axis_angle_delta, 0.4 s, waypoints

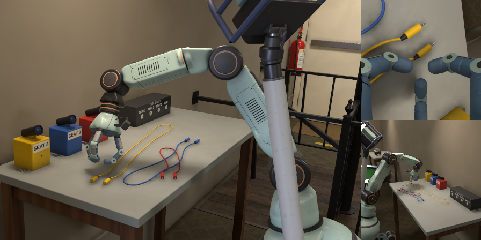R 482 278 866, -12 48 -87, 73 63 25, 24, tips 0 -20 132, 16 9 131, -18 10 131. Base. Camera -238 1186 1336, 43 -86 -27, -88 -46 5

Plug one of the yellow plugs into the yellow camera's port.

position: -0.7 1.9 -3.7; rotation: -0.08 -0.32 -0.94 0.2; gripper: 0.9; thumb: 0.0 0.7 -0.3; index: -0.9 -0.5 -0.4; middle: 1.0 -0.6 -0.4
base: 0.0 0.0 0.0
